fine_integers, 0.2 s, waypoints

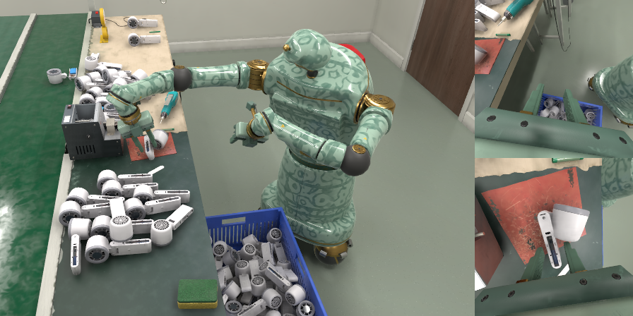R 674 -387 792, -23 21 -95, -68 66 31, 38. L 472 -141 796, -23 -64 -74, -70 63 -33, 38. Camera 1566 538 1685, -68 -42 -60, -55 84 3
67415,-38726,79191,11605,-27402,-4353,3830,47182,-14109,79577,9019,-23908,7567,3822

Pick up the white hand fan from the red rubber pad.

67357,-38660,78971,11626,-27418,-4338,3830,47249,-14015,79526,8978,-23999,7534,3822
